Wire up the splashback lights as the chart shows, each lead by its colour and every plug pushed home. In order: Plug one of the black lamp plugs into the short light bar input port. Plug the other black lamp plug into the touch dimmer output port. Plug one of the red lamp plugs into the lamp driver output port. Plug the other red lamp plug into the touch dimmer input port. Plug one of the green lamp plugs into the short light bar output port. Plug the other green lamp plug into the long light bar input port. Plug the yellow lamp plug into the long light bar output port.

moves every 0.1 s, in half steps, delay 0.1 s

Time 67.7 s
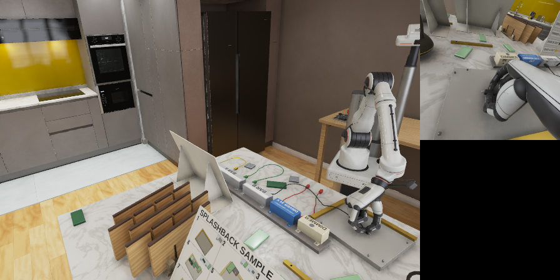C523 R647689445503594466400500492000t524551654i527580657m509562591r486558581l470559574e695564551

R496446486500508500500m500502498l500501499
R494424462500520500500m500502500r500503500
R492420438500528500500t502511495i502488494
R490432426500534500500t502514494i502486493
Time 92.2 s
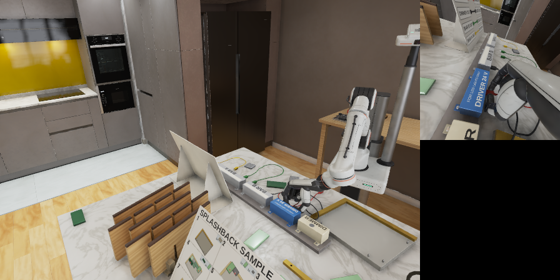C523 R583689482469594488455497589000t521551654i526581658m509564588r486562579l469560572e671578536

R500498502t500498500i500502500
R502496502t500498500i500502500
R504490502t500497500i499502500
R508476504t502491500i499509499m500498506r500497504l501498505
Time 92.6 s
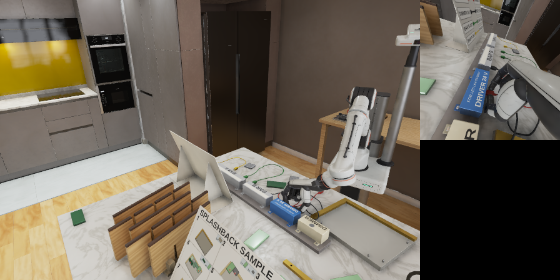C523 R583688482469594488455497589004t521549654i525583658m509564588r486562579l469560572e671578537

R510466508500496500500t502493500m500497510r500498504
R516464514502476496500t502496501i499506499m500499512r500497509l501497508
R520470520504456494500t502500500i500501499m500500509r500499506l500499505
R524476526506444492500m500501506l500500504
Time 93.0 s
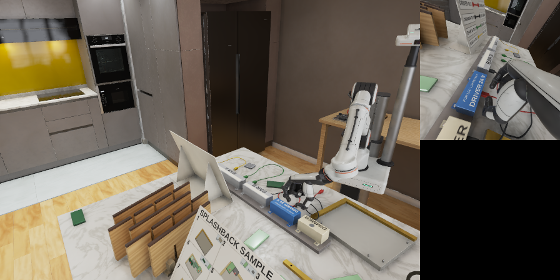C523 R586682483472595485444497583014t523542655i524592657m509562600r486558587l469556579e675573541

R526486528508442490500r500500503l501500502
R524492528510442490500m499500502r500500503l501500502
R522494526512444490500r500500503l500500502
R522494522514444492500m500500501r500500503l500500502
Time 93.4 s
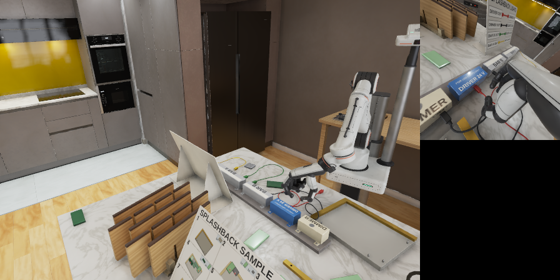C523 R592680489486597482414497551013t524542654i525591656m509562604r486558591l470556582e683564556

R522496522514442494500m500500501r500499502
R522496522514442496500l501499501
R522496522512444496500l501499501
R522498520510444498500
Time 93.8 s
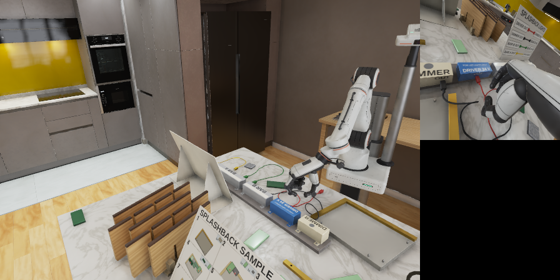C523 R597679493496599490400497509013t524542654i525591656m509561605r486557593l470556584e688560567

R522498520510444500500
R520498518506450500500
R516500516504454500500
R514500514502462500500
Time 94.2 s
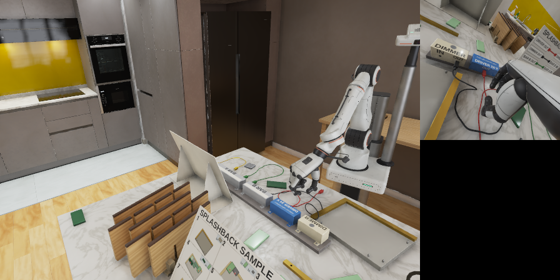C523 R602679497499600496405498469013t524542654i525591656m509561605r486557594l470555585e693559574

R512500512500468498500
R508500510500476498500
R506500510498480498500
R508500508498480498500
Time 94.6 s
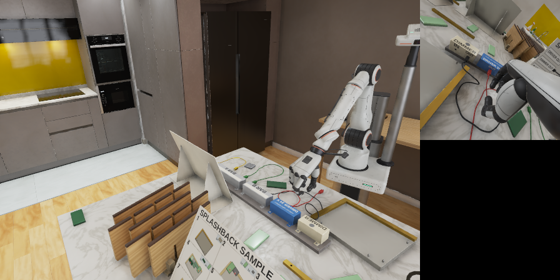C523 R604680500500600497415499448013t524542654i525591656m509561605r486557594l470555585e695558578

R508500508498480498500
R508500508500482498500
R508500508500482498500
R508500508498478498500
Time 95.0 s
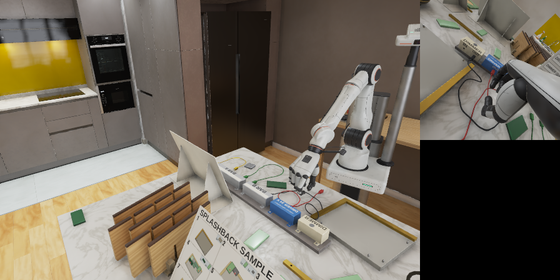C523 R606680501501600497423499436013t524542654i525591656m509561605r486557594l470555585e696558579

R508500508498476498500
R510500510498472496500
R512500512496466494500
R514500516496460492500
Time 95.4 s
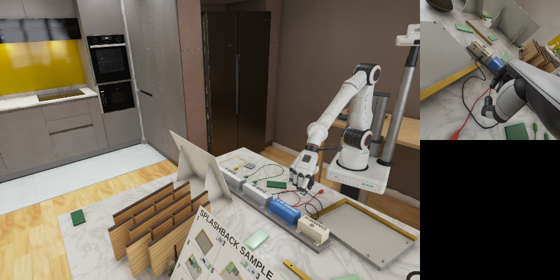C523 R608680503503600496437499422013t524542654i525591656m509561605r486557594l470555585e695558579

R516502518494452490500
R516502520494446488500
R516502522496442484500
R518504522498442482500
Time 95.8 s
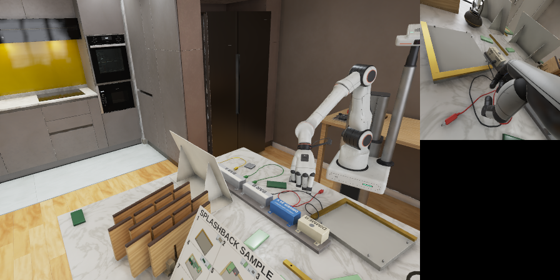C523 R611680507511599495470498405013t524542654i525591656m509561605r486557594l470555585e689559578

R520504522500442480500
R522504522502444480500
R524506524504444480500
R526508524506440480500
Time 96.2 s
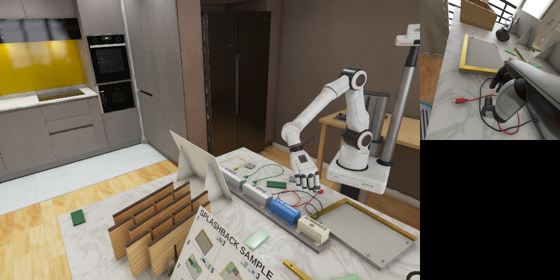C523 R616680510521598500507499400013t524542654i525591656m509561605r486557594l470555585e675562573

R528506524508442484500
R528508524508448488500
R528510524508454490500
R522514520506470492500
